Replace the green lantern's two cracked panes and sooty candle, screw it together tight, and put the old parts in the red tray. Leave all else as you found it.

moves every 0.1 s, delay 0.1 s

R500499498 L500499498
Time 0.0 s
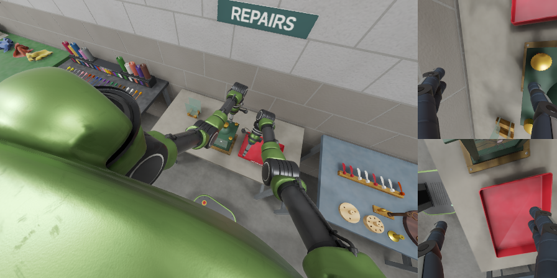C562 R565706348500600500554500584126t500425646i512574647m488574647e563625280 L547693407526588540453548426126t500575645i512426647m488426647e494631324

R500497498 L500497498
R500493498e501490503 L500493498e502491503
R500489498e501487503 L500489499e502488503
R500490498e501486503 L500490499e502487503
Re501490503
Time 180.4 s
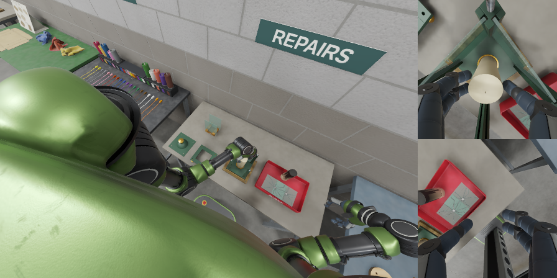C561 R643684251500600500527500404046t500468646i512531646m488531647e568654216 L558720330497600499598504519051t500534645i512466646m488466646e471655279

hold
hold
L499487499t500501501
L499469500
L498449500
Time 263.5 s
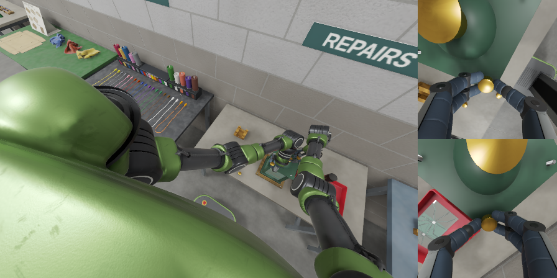C561 R639704327499600508477492597014t500484644i512515645m488515645e590627269 L597704317504600508465509407014t500516645i512486645m488484645e523627298

R499500499499580501500 L497500502500581502500
R499500500499581501500 L497500502500581501500
R500500500500581501500 L498500501500581501500
R500499500500581501500 L498500501501580501500
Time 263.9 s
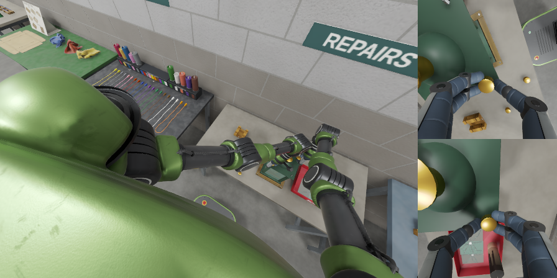C561 R639704327505600507556492583014t500484644i512515645m488515645e598619272 L596704317508600503407509464014t500516645i512486645m488485645e531618296

R500500500501581501500 L499500501501580501500
R500500500501581501500 L499500501502580501500
R501500499501581501500 L500500501502581501500
R501500499501581501500 L500500501502581501500
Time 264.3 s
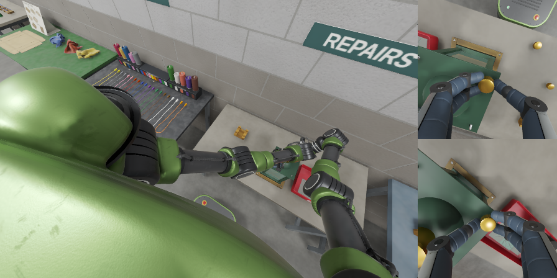C561 R639704327509600501599491514014t500483645i512514645m488514645e598625265 L596704317508600496410509544014t500516645i512486645m488485645e527625290

R501500499502581501500 L501500500502581501500
R501500499502581501500i500494498m500489496 L501500500502581500500
R501500499502581501500 L501500499502581500500
R501500499502580500500 L501500499502581499500i500507498m500509497
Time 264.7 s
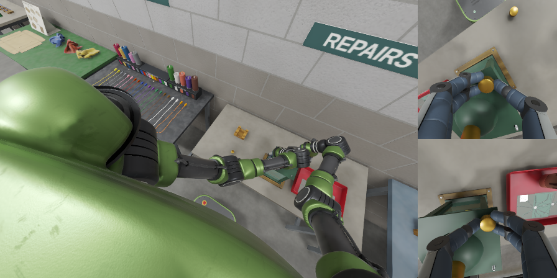C561 R639704327506600494577491437014t500483645i512514645m488514645e592636255 L596704317502600492472508596014t500516645i512486645m488485645e517635284

R501500499502580500500 L501501498501581499500
R501500498502579499500 L500501498501579499500
R501500498502570499500 L500500498501570499500
R501500498502557499500 L500500497501558498500
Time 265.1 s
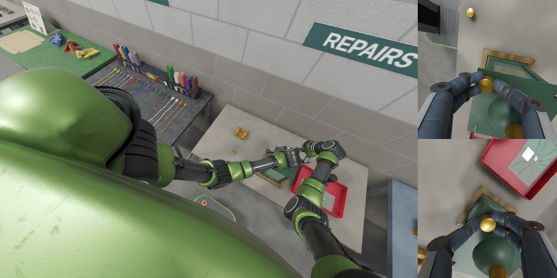C562 R639704326500600491505491400014t500483645i512514645m488514645e584643248 L596704317495600493552509585014t500516645i512486645m488485645e506642283

R501500499502538499500 L500500498501539498500
hold
hold
hold
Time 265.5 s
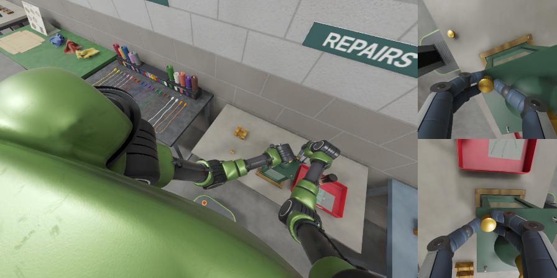C561 R639704327496600494457493410014t500483645i512514645m488514645e580645246 L596704317494600497587507550014t500516645i512486645m488485645e502644284

R500500498
hold
R499499499500500500500
hold
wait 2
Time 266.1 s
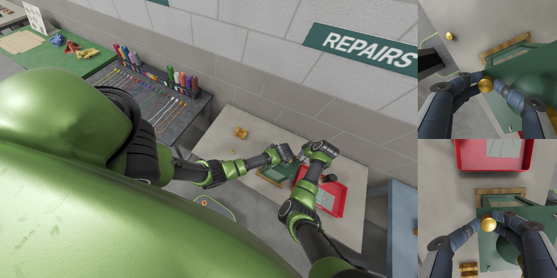C561 R639704327496600494454493412014t500483645i512514645m488515645e579645246 L596704317494600497588507547014t500516645i512486645m488484645e501645284

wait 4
Li500508497
R499500499500497500500t500506498i500497499m500494498 L498501498500497500500t500494498i500504499m500505499
R500500498500493499500t500499500i500501500m500501500 L498500498500493500500t500501500i500499500m500499500
R499499498500482499500t500498500i500502500m500502500 L498500498500482500500t500502500i500498500m500498500
R499499498500470499500t500497500i500503500m500503500 L498499498500470500500t500502500i500497500m500497500
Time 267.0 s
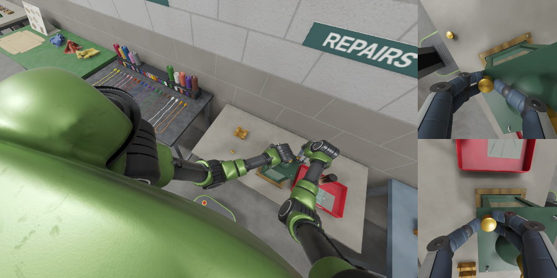C561 R639704327497600494457493410016t500482645i512515646m488516646e580645246 L596704317494600497586507550016t500518645i512485646m488483646e502645284

R499498499499453500500t500497500i500504500m500503500 L498499499500452500500t500503500i500496500m500496500
R498497499500438500500 L498497500500438500500i500497500m500498500
R498496500500428500500 L498497501500428500500
R497496501501422500500 L498496501501423500500t500500499
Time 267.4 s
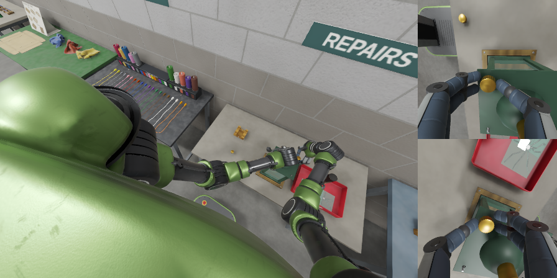C561 R639704326500600492504492400024t500478645i512519646m488519646e582643247 L596704317496600493553508584024t500522645i512481646m488480646e504643284

R498496501501420500500t500501499 L498496501501420500500
R497496500501420501500 L498496501502419500500t500499499
R497495500501420501500 L498496500502419500500
R497495499501420501500 L498495500502420500500
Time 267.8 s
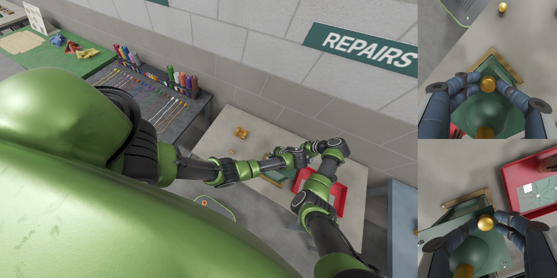C561 R639704326507600495576491435025t500477645i512519646m488519646e589637253 L596704317502600492474508596024t500521644i512481646m488480646e513637284

R497495499500420501500t500502500 L497495500501420501500
R497495499500420501500 L497495500500420501500t500499501
R497496498499420501500 L496496500500420501500
R498497498499420501500 L496497499500420501500
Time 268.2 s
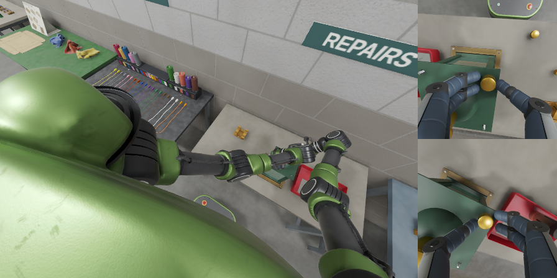C561 R639703326509600502599491513025t500478645i512519646m488519646e596628262 L596703317507600496411508545024t500521645i512481646m488480646e524627288

R498497498499420501500t500502499 L496498499500420501500t500499500
R497497498499420501500t500502499 L497498499500420501500
R498497498499420501500 L497498499499420501500
R497498498499420500500 L497498498499420501500
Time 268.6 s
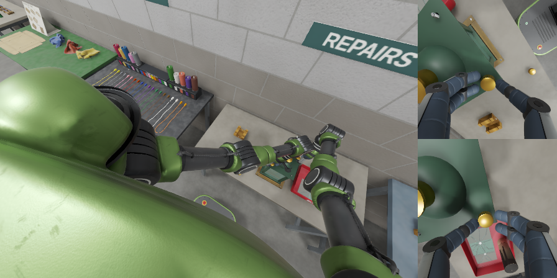C561 R639703326505600507557491582024t500479644i512519646m488519646e597621270 L596703317508600503407508465023t500521645i512481646m488480646e529620294

R498498498499420500500 L497498498499420500500t500499499
R498498498499419499500t500501500 L498498498499420500500
R499498497499419499500t500500501 L498499498499420500500
R499499498499419498500t500499501 L498500498499420500500
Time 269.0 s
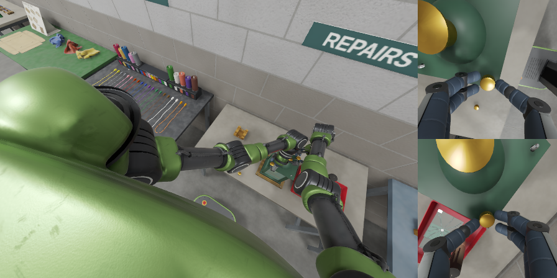C561 R639703327498600509478491597023t500479644i512519646m488519646e590626269 L596703317503600508463509407023t500521645i512481646m488480646e523626296

R499500498499420498500i500501500m500501500 L498500498498420499500
R499501499499420498500t500498500i500502500m500502500 L499501499499420499500
R499501499499420498500i500502501 L499501499499420499500
R499501499499420498500i500502501m500502501 L499501499499420499500t500501500
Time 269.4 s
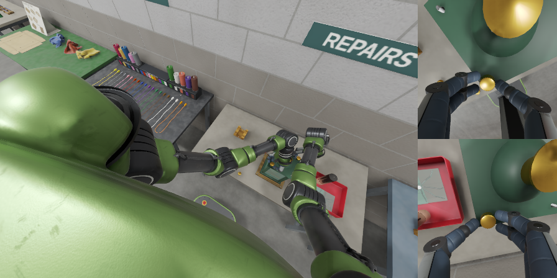C561 R639703327492600504413491548025t500478645i512521646m488520646e583636261 L596703317496600508544509411023t500520644i512481646m488480646e512636294

R500501499500420498500t500499501 L499501499499420498500
R500501499501422498500 L499501499500421498500
R500501500501431498500 L500501499500430498500
R500500500501443498500 L501501499500443498500t500499500
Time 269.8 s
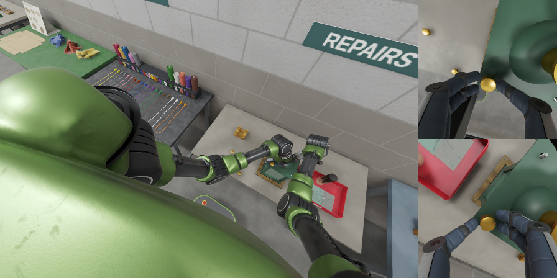C561 R639704327492600497406491468028t500477646i512522647m488522647e579643252 L596704317492600502596509472024t500522645i512481646m488480646e504643289

R501500500501462498500 L501500500500462498500
hold
R500499500 Lt500501500i500498500m500499500
Lt500502501i500498501m500498501
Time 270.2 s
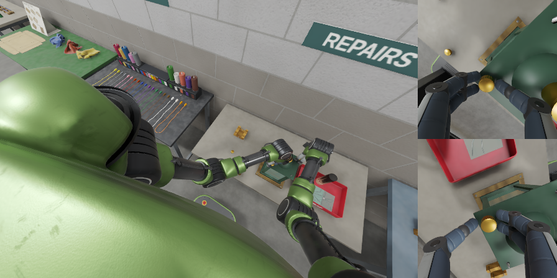C561 R640704327495600495426493433028t500477646i512522647m488522647e578645248 L596704317493600499599507513023t500521644i512481646m488480646e501644286

R498499499500499500500 Li500498501
R498499499
Lt500501500i500499500m500499500
Rt500505500i500496500m500495500 Lt500496500i500504500m500504500
R499499500500502500500t500506500i500495500m500494500 L498500499500503500500t500495500i500505500m500505500
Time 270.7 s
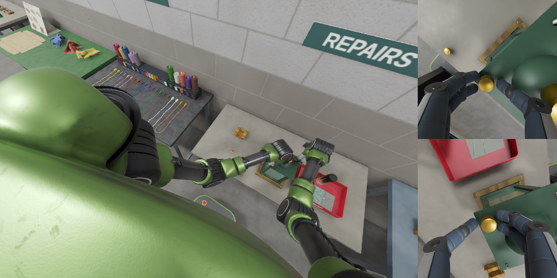C561 R640704327495600495427493432028t500477646i512522647m488522647e578645247 L596704317493600499599507514027t500523645i512478647m488478647e501645286

R498499500500507500500t500506500i500495500 L498500500500507500500
R498499500500518500500t500502499i500499499m500498499 L498499500500517500500t500499500i500501500m500501500
R498499499500531500500t500506498i500497499m500495498 L498499500500530500500t500495498i500503499m500503499
R499499499500548500500t500508496i500495498m500493497 L498499499500547500500t500490496i500507497m500507497
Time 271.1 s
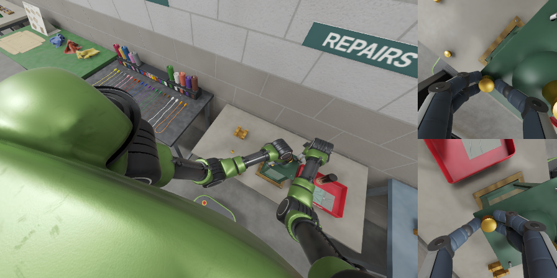C561 R639704327494600496421493440019t500482646i512517646m488518647e578645248 L596704317493600500600507505019t500519645i512483647m488483647e501645286

R499499498500562500500t500506497i500496499m500495498 L498499498500562500500t500485494i500511496m500511496
R499499498500572500500t500507498i500497499m500495499 L498499498500572500500t500485494
R499498498500577499500t500507498i500497499m500494499 L498499498499578499500t500485494
R499498498499579499500t500509497i500495499m500493498 L497499498499580499500
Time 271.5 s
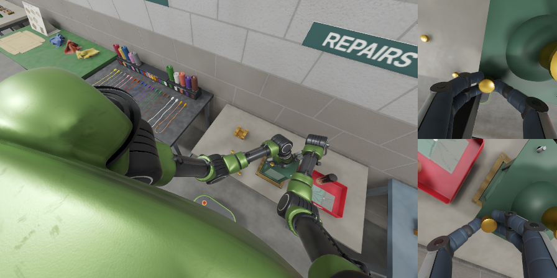C561 R639705326491600501401491507015t500484645i512515645m488517646e579641254 L596705317494600506578509438014t500517644i512486645m488485645e505641291

R498498499499580499500t500510496i500494498m500491497 L497498498498581500500m500509497
R499498499499580499500t500511496i500493498m500490497 L497498499499581500500
R499498499499581499500t500513495i500492497m500489496 L497498499499581501500
R499498499499580499500t500514495i500491497m500488496 L496499500499580501500
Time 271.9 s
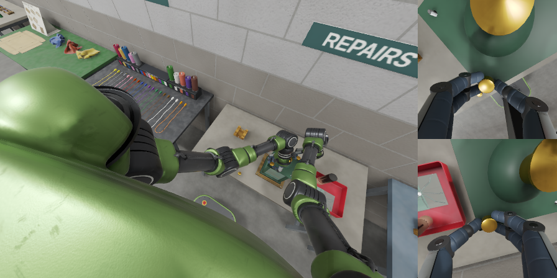C561 R639705326494600506430491571014t500484644i512515645m488517646e583635262 L596705317499600509517509402014t500517644i512486645m488485645e513635295

R499498500499580500500 L496498500499580501500
R499498500499580500500 L496498501499580502500
R499497500499581501500 L496498501499581502500
R499498500499581501500 L497498501500581502500
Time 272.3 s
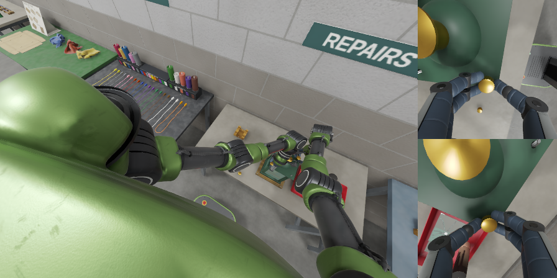C561 R639705327501600508506492599014t500484645i512514645m488516646e592625270 L596705317506600507439509421014t500517644i512486645m488485645e525624297

R500498500500581501500 L497498501500581502500
R500498500500581501500 L497498501501581502500
R500498500500581501500 L498498502501581501500
R500498500501581501500 L498499502501580501500
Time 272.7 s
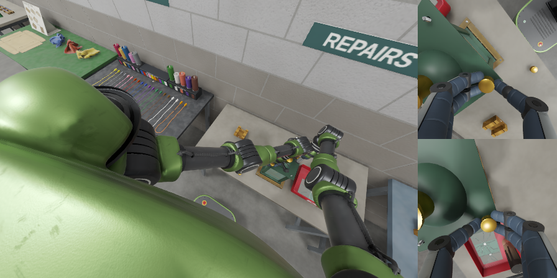C561 R639705326507600504578492562014t500484645i512514645m488516646e598619271 L596705317508600500401508493014t500517644i512486645m488485645e531619294

R500498500501581501500 L499498502502580501500
R501498500502581501500 L499498502502580501500
R501498499502581501500 L500498501503581500500
R501498499502581501500t500513495i500493497m500491497 L500498501502581500500
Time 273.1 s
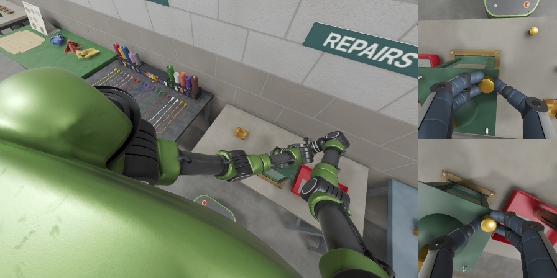C561 R639705327508600498598492485014t500484645i512514645m488515646e596627262 L596705317506600493428509568014t500517644i512486645m488485646e525627288

R501498499502581500500 L500499501502581500500
R500498499502581500500 L500499500502581500500
R500498499502582500500 L500499500502581499500
R500498499502581500500 L500498499502580499500
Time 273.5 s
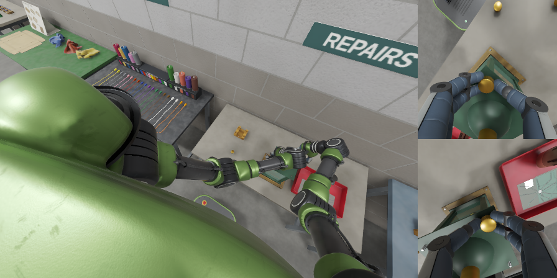C561 R639705326504600492555491417014t500483645i512513645m488515646e589638252 L596705317499600491503509600014t500517644i512486645m488485646e513637284

R500498499502579499500 L500498499502578498500
R500498499502570499500 L500498499501569498500
R500498499502558498500 L500498499501557498500
R499498500502539498500 L499498499501538498500
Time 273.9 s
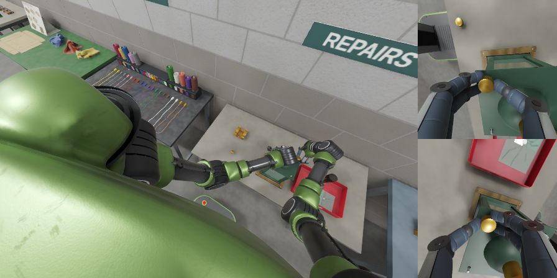C562 R639705326497600491479491403014t500483645i512513645m488515646e582643247 L596705317494600495573508568014t500517644i512486645m488485646e503643283

L499498499501522499500
R499498500
hold
hold
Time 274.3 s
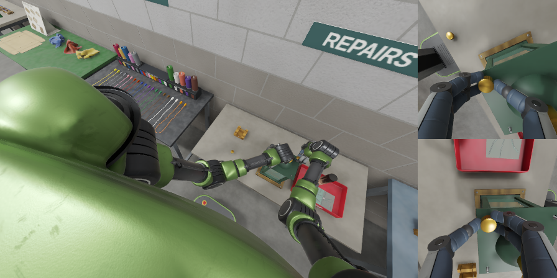C561 R639705327496600493455492411014t500483645i512513645m488515646e579645246 L596705317494600497588507547014t500517644i512486645m488485646e501645284

hold
R498498499501497499500t500511496i500495498m500493498 L498499499500497500500t500490496i500506498m500508497
R498498499501493500500t500503499i500498499m500498499 L498498499500492500500t500497499i500502499m500503499
R498497499501482500500t500499500i500501500m500501500 L498498500500482500500t500501500i500499500m500499500
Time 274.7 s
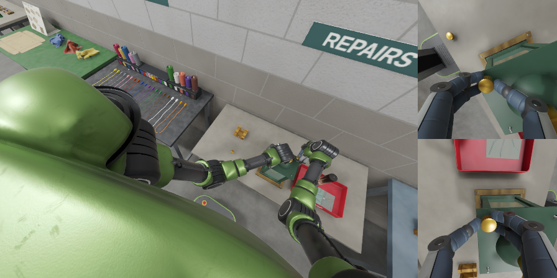C561 R639705327497600494456493410015t500483645i512514645m488516647e579645246 L596705317494600497587507549015t500517644i512486645m488485646e501645284

R498497499500470500500t500498500i500502500m500502500 L498497500500469500500t500502500i500498500m500498500
R498497500500452500500t500497500i500503500m500503500 L497497500500452500500t500503500i500497500m500497500
R498496500500438500500t500497500i500504500m500504500 L497497500500438500500i500497500m500497500
R498496500501428500500t500498500 L498497500501428500500
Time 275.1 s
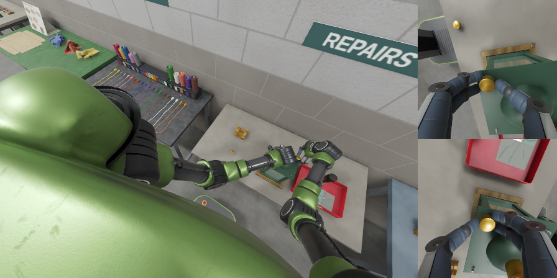C561 R639704327499600492486492401021t500479646i512516645m488518647e581644247 L596704317495600494567508574021t500521645i512483645m488482646e503644284

R498496501501423500500t500498499 L498497501501422499500
R498496501502420500500 L499496501502420499500
R498496501502419501500m500501500 L498496501502420500500t500500499
R497495500501419501500i500501500m500501500 L498496501501420500500i500499500m500499500
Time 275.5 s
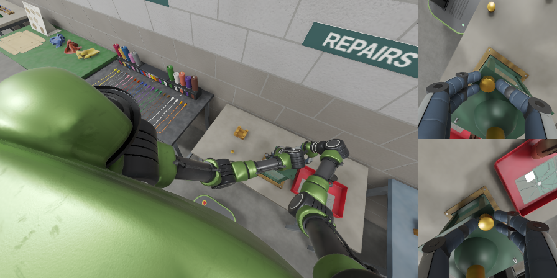C561 R639704326505600493561492421026t500477645i512519645m488521647e587639251 L595704317500600492495508600023t500521645i512482646m488481646e511639284

R497495500501420501500t500500501i500502501m500501500 L498496500501420500500t500501500i500498500m500498500
R497496499500420501500i500503501m500501500 L497496500501420501500t500501501i500497500
R497496499500420501500 L496496500501420501500t500501501
R497497498500420501500 L496497500500420501500t500501501i500498501
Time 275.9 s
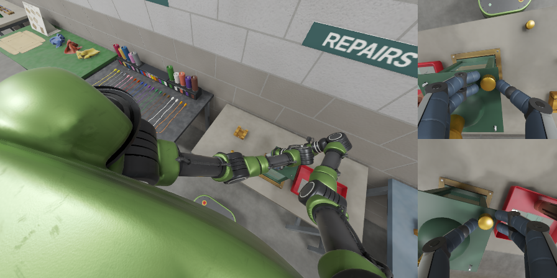C561 R639703327508600500599492492028t500476646i512521646m488522647e595630260 L596703317507600495423508563026t500522645i512479646m488479646e522630287

R497497498499420501500 L496497500500420501500m500499501
R497497498499420501500 L497498499500420501500
R497497498499420500500 L497498499500420501500m500499500
R497497498499420500500 L497498499499420501500
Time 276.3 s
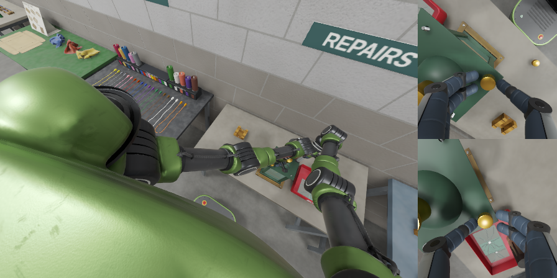C561 R639703326506600506573492568028t500476646i512522646m488522647e597621269 L596703317508600502401508485028t500523645i512478647m488478647e529621293

R497498497499420500500 L496498499499419501500
R498498497499420500500 L497497498499419500500
R498498497499420499500 L497498498499420500500
R499498498499420499500 L498499498499420500500
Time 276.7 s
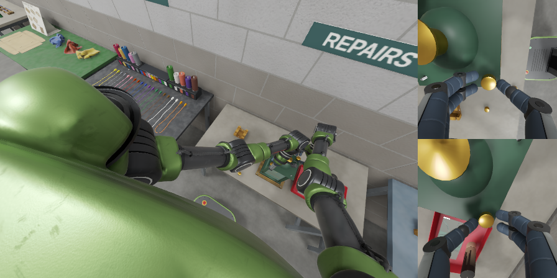C561 R639703326499600509498491600028t500476646i512522646m488522647e592624270 L596703317504600507445509417028t500523645i512478647m488478646e526623296

R499499498499420499500 L498500498498420500500
R499500498499420498500 L498501498498420499500
R499501499499419498500 L498501498499420499500
R499501499499419498500 L499501499499420499500
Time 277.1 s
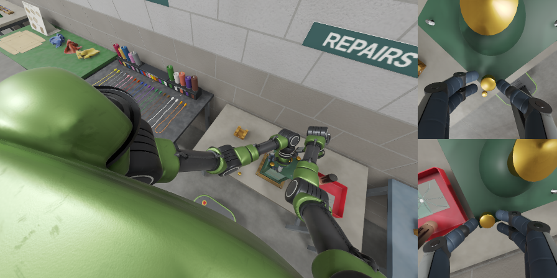C561 R639703327493600505418491557028t500476646i512522646m488522647e583636260 L596704317497600508535508407028t500523645i512478647m488478646e512636294

R499501499499420498500 L499500498499420499500
R500501499500420498500 L499501499499420499500
R500501499501422498500 L500501499500422498500
R500500500501431498500 L500501500500430498500
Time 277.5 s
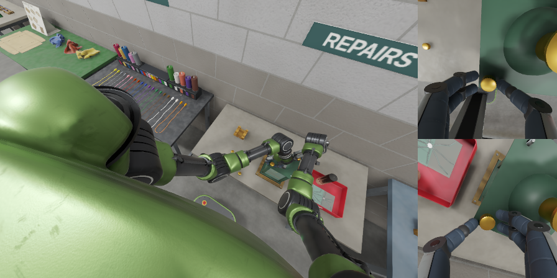C561 R639704327491600499401491488028t500476646i512522646m488522647e579641254 L596704317492600504588509454028t500523645i512478647m488478646e505641291

R501500500501443498500 L501501499500443498500
R501500501501462498500 L501500499500462498500
hold
hold
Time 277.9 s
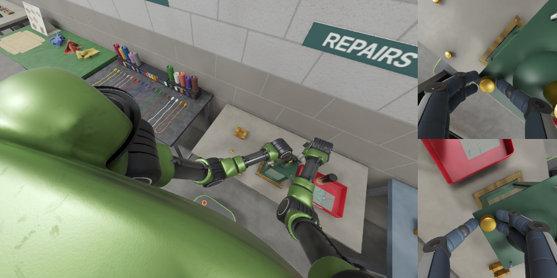C561 R639704327495600495424493436028t500476646i512522646m488522647e578644248 L596705317493600499599507510028t500523645i512478647m488478646e501644287

hold
hold
hold
R498499498500502500500t500505500i500496500m500496500 L498499499500502500500t500496500i500504500m500503500
R498499498500507500500t500506500m500495500 L498499499500507500500t500495500i500505500m500504500
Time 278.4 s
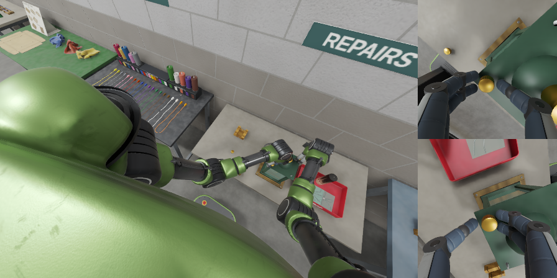C561 R640705327495600495427493432028t500477646i512522646m488522647e578645247 L596705317493600499599507514028t500523645i512478647m488478646e501645286

R499499498500518500500t500506500i500495500m500495500 L499499499500517500500i500505500m500504500
R499499499500531500500t500502500i500499500m500499500 L499499500500530500500t500496500i500504500m500504500
R499499499500548500500t500506498i500496499m500496499 L498500499500547500500t500499500i500501500m500501500
R499499499500562500500t500512495i500492497m500491497 L498500499500562500500t500494498i500504499m500503499
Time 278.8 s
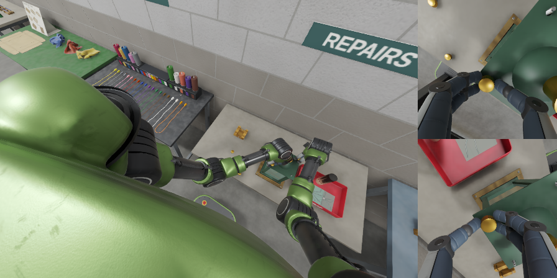C561 R639705327494600496415493448019t500482646i512517646m488518647e578645248 L596705317493600501600507496019t500519646i512483647m488482646e501644287

R499498499500572500500 L498500498500573500500t500489495i500507497m500506497
R499498499500577499500m500491497 L498499498499578499500t500485494i500510496m500509497
R499498499500579499500t500512495i500493497m500490496 L498498498499580499500t500485494i500509496m500508497
R499498499499580499500t500513495i500491497m500489496 L497498498498580500500i500510496m500509497
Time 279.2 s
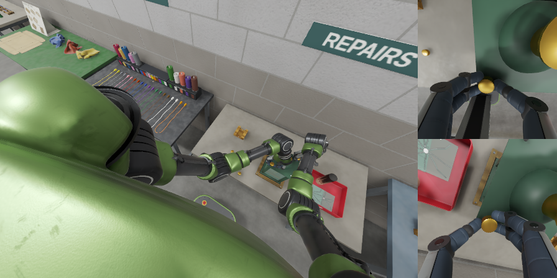C561 R639705326492600502402491517015t500484645i512515645m488517646e579641254 L596705317494600506571509430015t500517644i512486646m488484645e506641291

R499497499499581499500m500488496 L497498499499580500500
R499497499499581499500 L497498499499580500500
R499497499499581500500 L497498500499580501500
R499497499499580500500 L496498500499580501500
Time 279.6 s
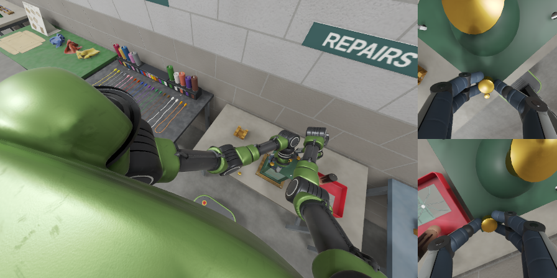C561 R639705326496600507447492584014t500484645i512515645m488516646e585633264 L596705317501600509496509400014t500517644i512486645m488485645e516632296

R499497500499580501500 L496498500499580501500
R499497500499580501500 L497498501499581502500
R499497500499581501500 L497498501500581502500
R499497500499581501500 L497498502501581502500
